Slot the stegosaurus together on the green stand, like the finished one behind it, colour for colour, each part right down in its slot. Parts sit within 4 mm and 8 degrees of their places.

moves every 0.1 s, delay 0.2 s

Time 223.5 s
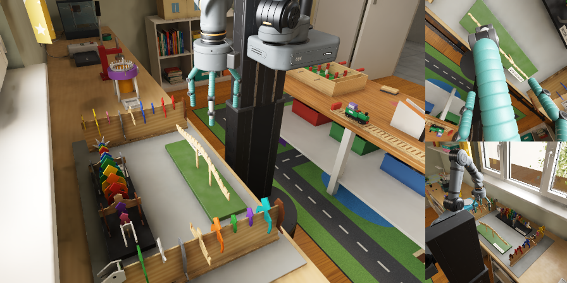C534 R498602431499600499410499456128e525481457

hold
R500502500
R500508500e500508500
R500516500e501516501
R500522500e500522500
R500526500e498523497
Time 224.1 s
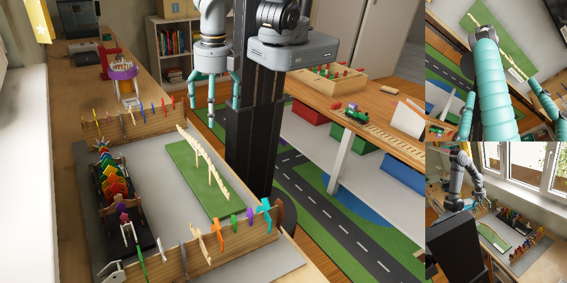C534 R498604431499600499410499456128e525483457

R500524500e498522498
R500522500e499521500
R500521500e500521500
R500520500e500521500
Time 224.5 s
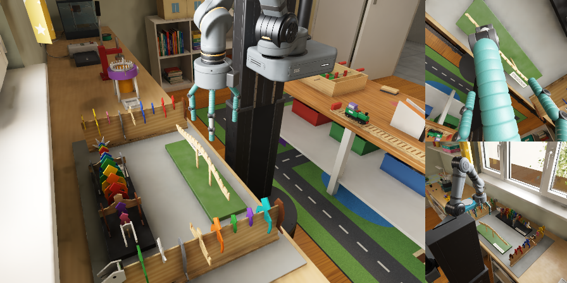C534 R498615431499600499410499456128e524492456

R500519500e501520501
R500520500e501520501
R500518500e502520502
R500512500e504516503
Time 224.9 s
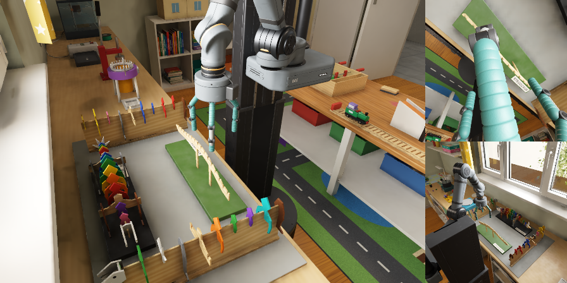C534 R498624431499600499410499456128e524502456

Re503507503
hold
hold
hold
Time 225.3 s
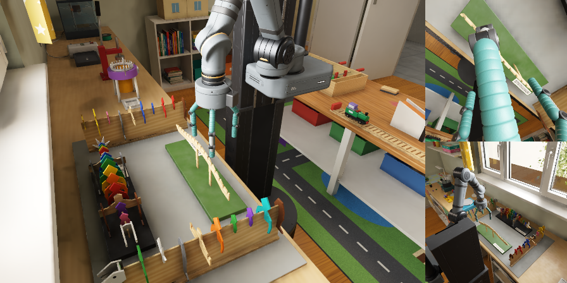C534 R498628431499600499410499456128e525508457

hold
R501499498500502500460
R501497494500506500460
R502496485500514500460
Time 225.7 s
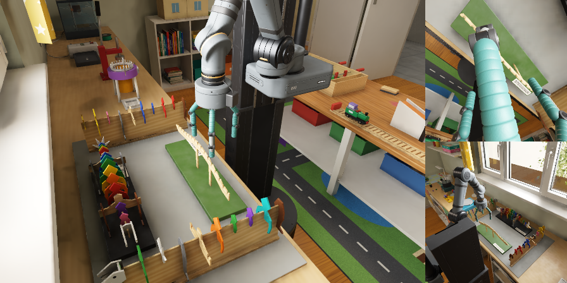C534 R498628431499600499410499456128e525508457

R505496476500522500460
R506498470500527500460
R506499468500529500460
R505500467500530500460
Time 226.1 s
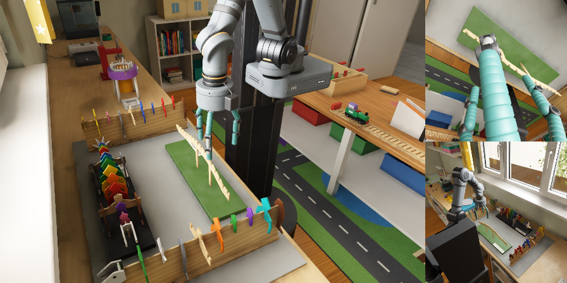C534 R499626423500600499402499480103e527509454

R505500467500531500460
R506500467500531501460
R506500467499531501460
R506500467499531500462
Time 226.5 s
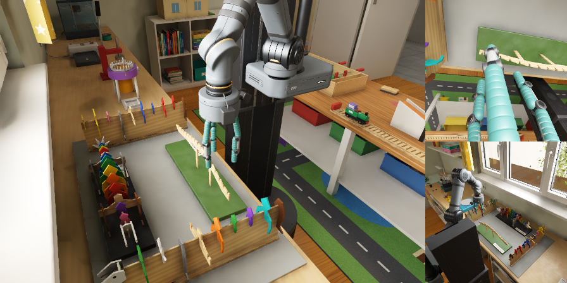C534 R502626409500600500403500526066e529513445

R505500467499531500500
R505500467500530500500
R506501467500530501500
R506501466499531501500
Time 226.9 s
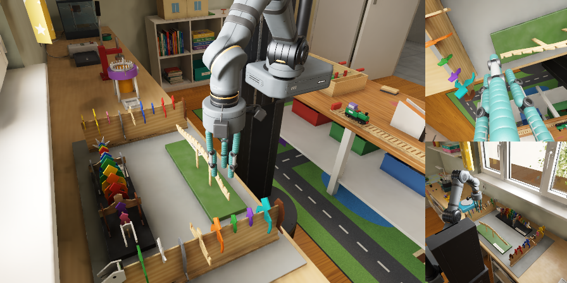C534 R504626395500600500425500566030e532518436

R506501466499531501500
R505503467499531500500
R506507467499531500500
R505511469499529501500
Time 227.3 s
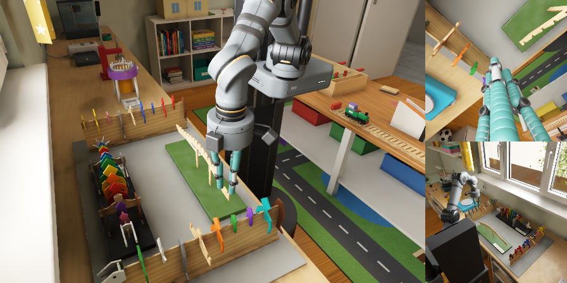C534 R507626381500600501463499593024e534526428

R505513472499525501500
R503510482499517500500
R501506491499509500500
R499502496
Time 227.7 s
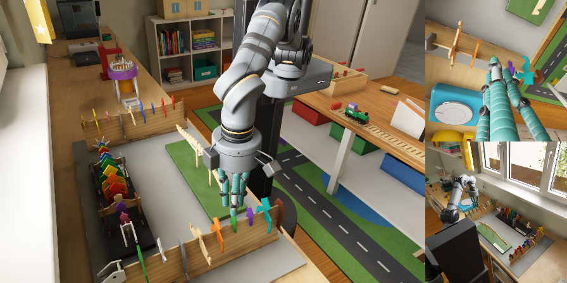C534 R509631368500600501502499600024e534537419

hold
R500500500
hold
R500501500
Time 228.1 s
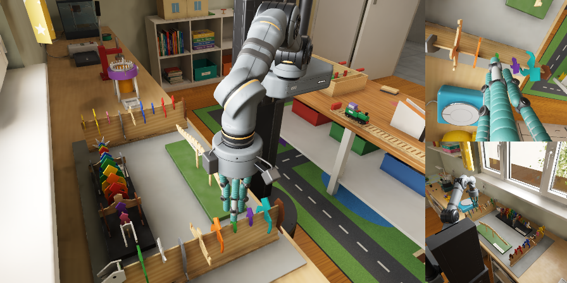C534 R509632367500600500507500600024e534540417

R499504500
R499509500499500500500
R499514500
R500517500
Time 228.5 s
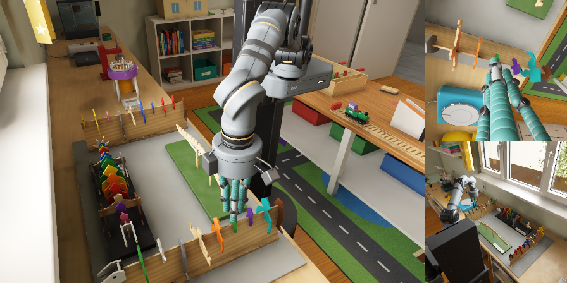C534 R509633367500600499507501600024e534540417

R500515500
R500511500
R500506500
hold
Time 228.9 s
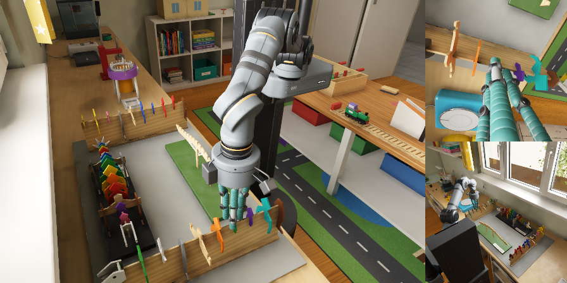C534 R509639367500600499507501600024e534542416

hold
R500499500500500500476
hold
hold
hold
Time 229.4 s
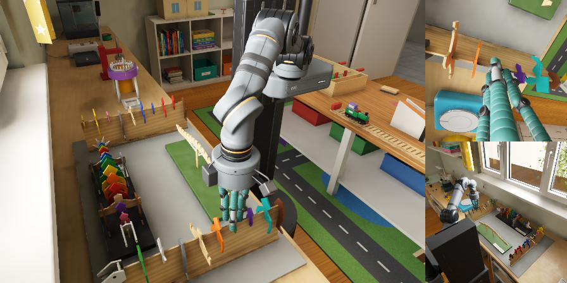C534 R509640367500600499507501600022e534543416

hold
hold
hold
hold
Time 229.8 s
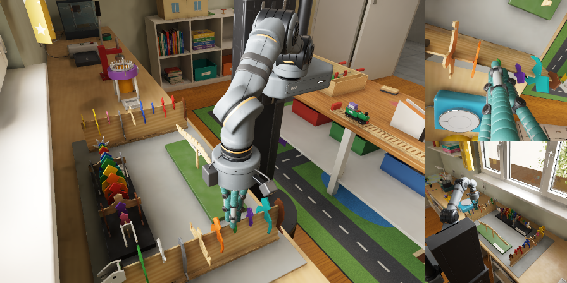C534 R509640367500600499507501600009e534543416

R499499499
R499494499
R499487500
R499477500
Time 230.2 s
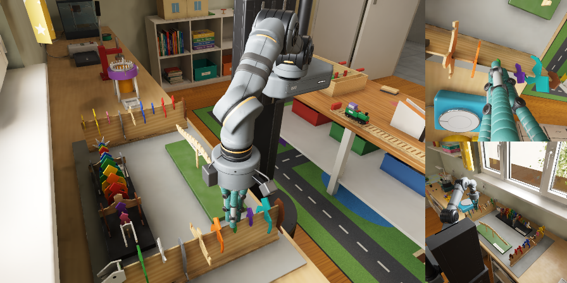C534 R509640367500600499507501600009e534543416

R499471502500499501500
R497477513500495500500
R493487526500490500500
R486494540500485500500
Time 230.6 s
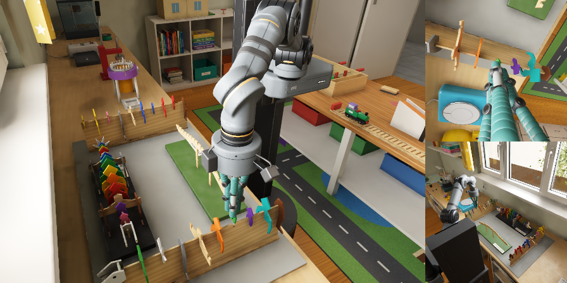C534 R509630367499600498505502600009e534538418

R483498551501481500500
R482500557501479499500
R482500558502478499500
R481501558502478500500
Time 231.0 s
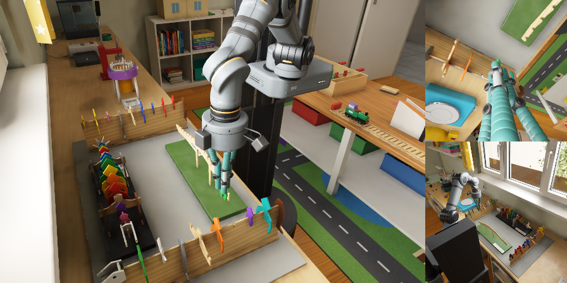C534 R504628383499600498485502599009e533526428

R481501557501478500500
R482500557501478500500
R482500558501478500500
R482501557502478500500
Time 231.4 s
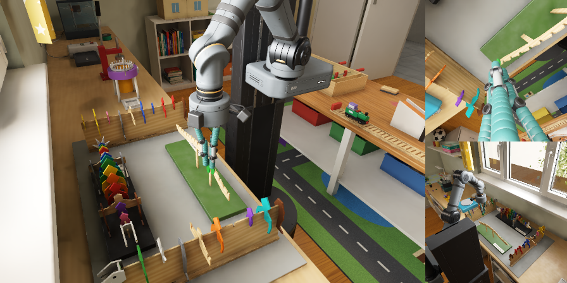C534 R494628411499600498450501587009e528517442

R481501556502478500500
R481500557501478499500
R481500557501478499500
R481500557501478500500
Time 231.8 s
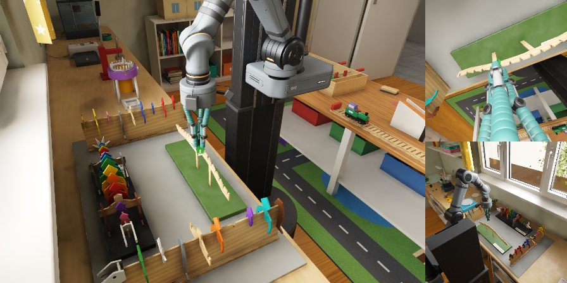C534 R486628435499600499424500566009e522511455

R481501557501478500500
R481501556501478500500
R481503555501478500500
R483510552501479500500
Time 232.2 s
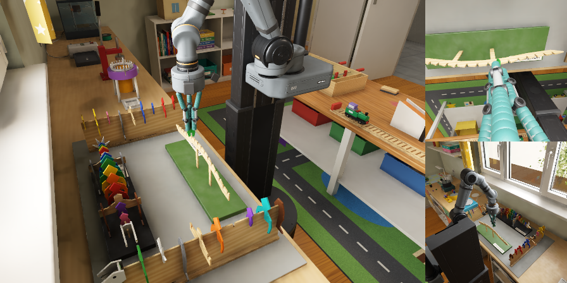C534 R478628460500600499407500538009e515508470

R485517546500482500500
R490518531500488500500
R495513516501494500500
R498507505501497501500
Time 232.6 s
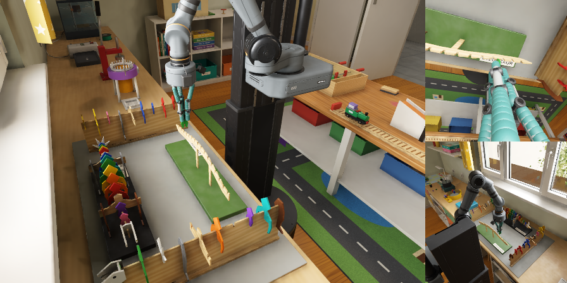C534 R471633482500600499401500510009e504509483

hold
hold
hold
R500505501502501499500
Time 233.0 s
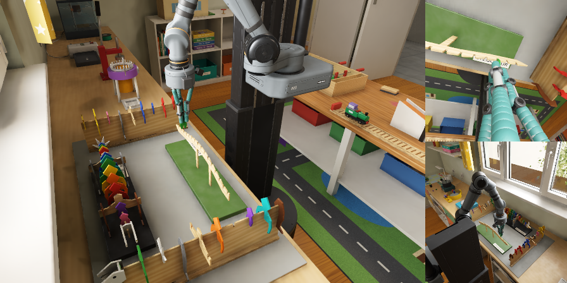C534 R470636484499600499400500506009e500511485

R500511501503501499500
R500514500502501499500
R499513500
R500513501
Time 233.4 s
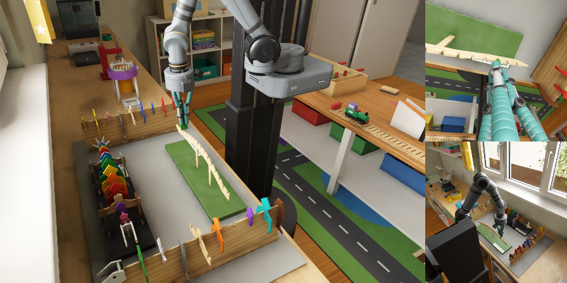C534 R470639485501600502400501507009e498513484

R500514500
R500512500
R499509500
hold
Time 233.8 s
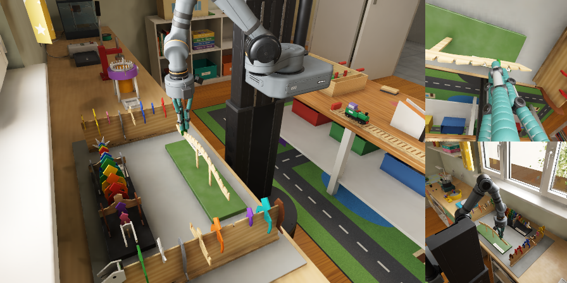C534 R470645485501600502400501508009e493517484

R500502500
hold
hold
R500502500501500500515
hold
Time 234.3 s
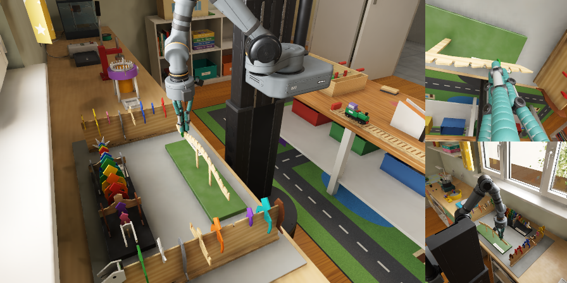C534 R470646485501600502400501508009e492518483

hold
hold
hold
hold
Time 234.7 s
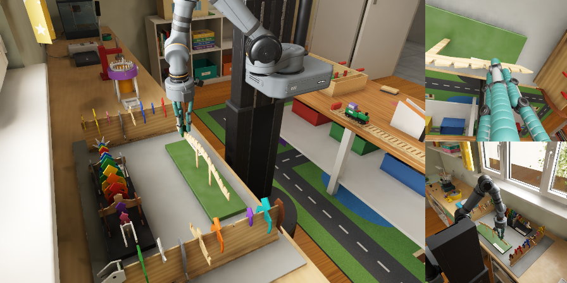C534 R470647485501600503400501508020e492518483

R500497499
R500491499
R500483500
R499474502499501500500
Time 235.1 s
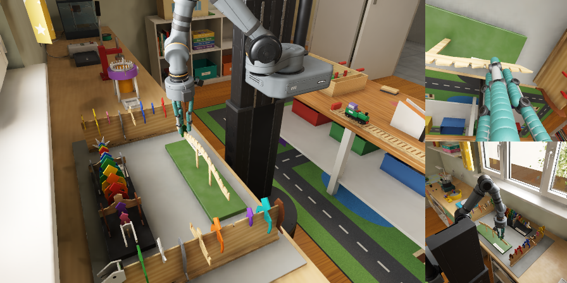C534 R470646484501600503400501508024e492518483

R495470506499506500500
R489473512500514500500
R482480518500521500500
R477489523500527500500
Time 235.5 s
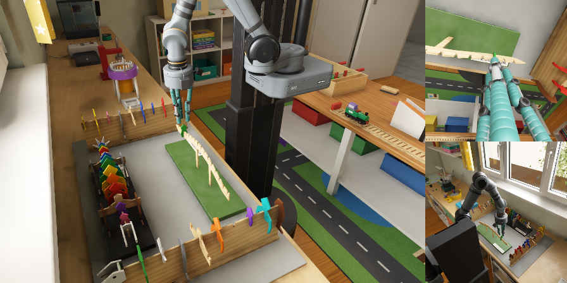C534 R469635486500600502401500514024e499512485

R475496525499530500500
R475499526499531500500
R475500526500531500500
R475500526500531501500
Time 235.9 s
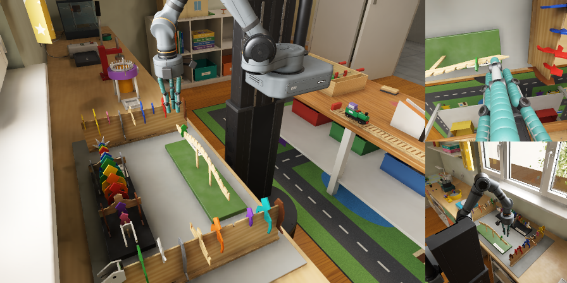C534 R459630496501600501415501552024e498512491

R475500526500531501500
R475500526500530501500
R475501526500530501500
R475502525500530501500
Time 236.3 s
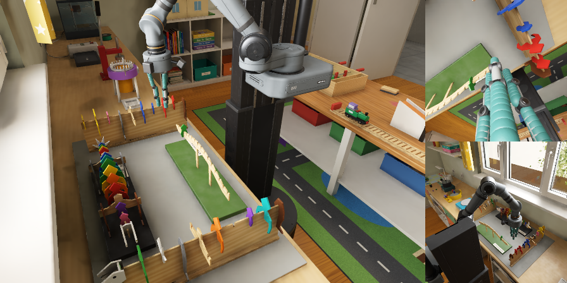C534 R448630507501600500448501585024e491516498

R476504524501529501500
R477506523501527501500
R482505518500521502500
R490503511500513502500
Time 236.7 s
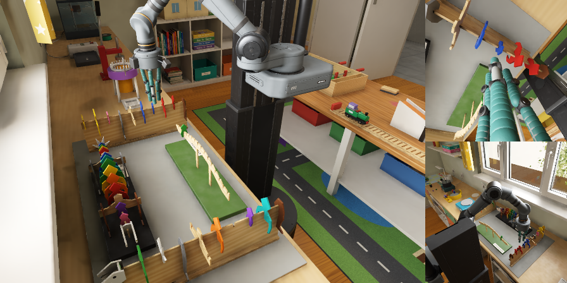C534 R438632518501600500490500599024e484521505

R496501504500506501500
hold
hold
hold
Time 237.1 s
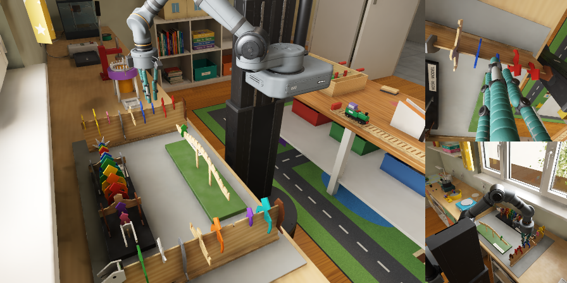C534 R434633522499600499507501600024e480525509

hold
R501505501
R501510501501499500500
R500514501
R500515500
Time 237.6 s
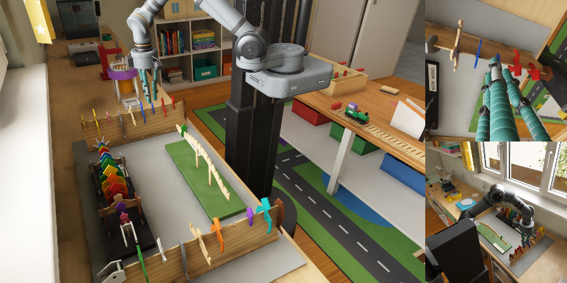C534 R434633523499600499507501600024e480525509

R500513500
R500510500
hold
hold
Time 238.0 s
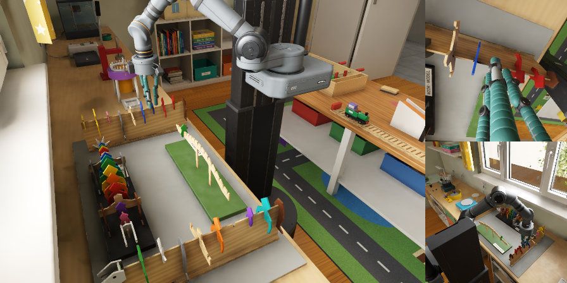C534 R434640523499600500506500600024e478528509

R500500500
hold
R500500500500500500476
R500500500
hold
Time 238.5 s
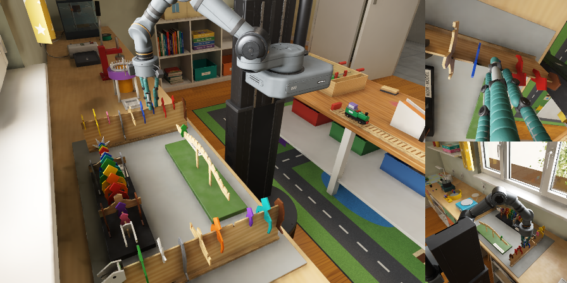C534 R434641523499600500506500600024e477529509

hold
hold
hold
hold
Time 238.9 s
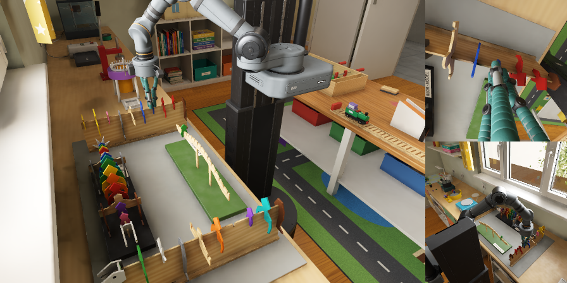C534 R434641523499600500506500600010e478529509

hold
R500499500
R500495500500501500500
R500489500
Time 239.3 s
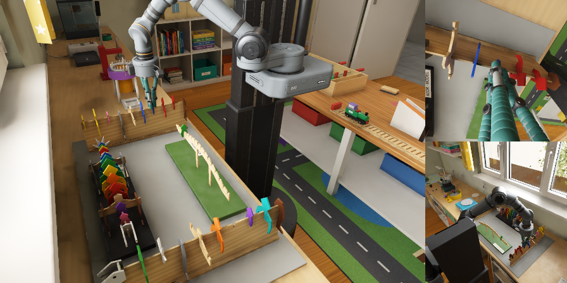C534 R434641523499600500506500600009e477529509

R500480500
R501474499500499500500
R506479495500493500500
R511489490500486499500
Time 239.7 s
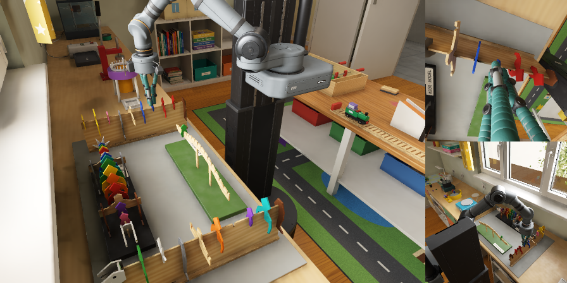C534 R434636523499600500507500600009e479526509

R517497484500478499500e510487492
R521500479500471499500
R524500478500469500500
R524500477500468500500
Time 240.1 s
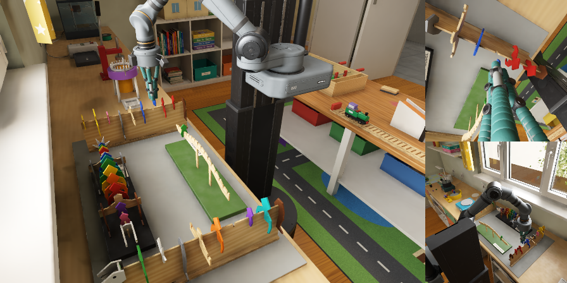C534 R438630519499600500487499599009e484520506

R524500477500468499500
R524500478500468499500
R524500478500468499500
R524500477500468499500
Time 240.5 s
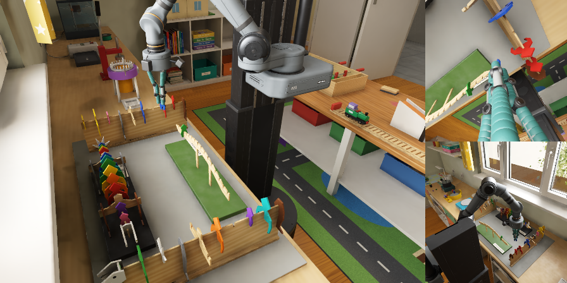C534 R448630509499600501443499582009e491515500

R524500477500468499500
R524500478500469499500
R522501480500471499500
R520502482499473499500
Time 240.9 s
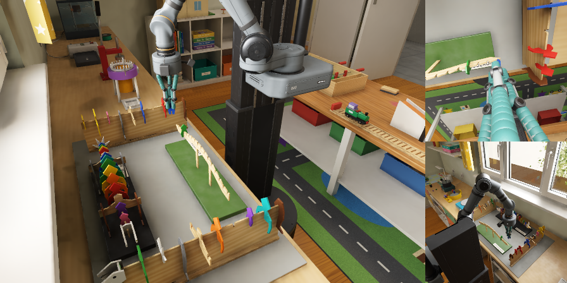C534 R457630500499600501414499551009e497511494

R513503488499482500500
R507503493500491500500
hold
hold
